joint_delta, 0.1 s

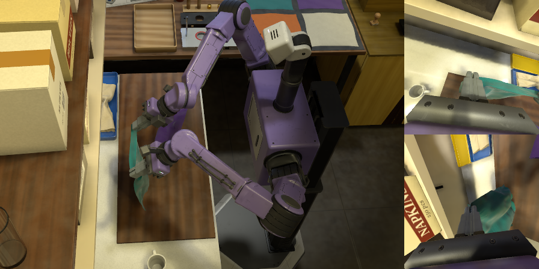R joints 157 4 53 98 -52 -64 9, 533 24 269, 71 -1 -71, -71 2 -71, 3. L joints 158 48 46 118 73 70 48, 543 201 269, 71 -1 -71, 4 -100 6, 3. Torso joints 742. Base. Camera 494 979 1540, -11 -58 -81, -99 10 6

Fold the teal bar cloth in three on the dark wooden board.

R500500500500499500500501 L500500500500500500500501 B500500500
